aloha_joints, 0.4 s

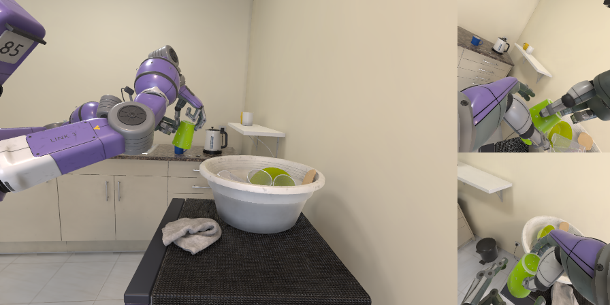R joints 130 17 -52 60 49 -112 74, 641 -138 299, 8 29 -95, 75 -65 -14, 47, tips 15 15 124, 24 78 125, 6 77 125, -11 43 56. L joints 115 17 -66 99 -150 73 -45, 624 -104 278, 48 -80 -36, -86 -52 2, 90, tips 15 6 124, 24 -99 125, 6 -99 125, -10 -40 66. Torso joints 415. Camera 82 -749 362, 79 59 -19, 61 -79 7
[2.013, 0.301, -1.145, 1.736, -2.610, 1.277, -0.777, 0.93, 0.015, 0.006, 0.124, 0.024, -0.099, 0.125, 0.006, -0.099, 0.125, -0.010, -0.040, 0.066, 2.275, 0.303, -0.903, 1.054, 0.853, -1.959, 1.287, 0.49, 0.015, 0.015, 0.124, 0.024, 0.078, 0.125, 0.006, 0.077, 0.125, -0.011, 0.043, 0.056, 0.415]

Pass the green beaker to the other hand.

[2.006, 0.242, -1.167, 1.658, -2.646, 1.244, -0.772, 0.93, 0.015, 0.005, 0.124, 0.024, -0.099, 0.125, 0.006, -0.099, 0.125, -0.010, -0.040, 0.067, 2.277, 0.304, -0.906, 1.055, 0.857, -1.958, 1.289, 0.34, 0.016, 0.030, 0.122, 0.024, 0.070, 0.124, 0.007, 0.070, 0.123, -0.011, 0.043, 0.056, 0.415]
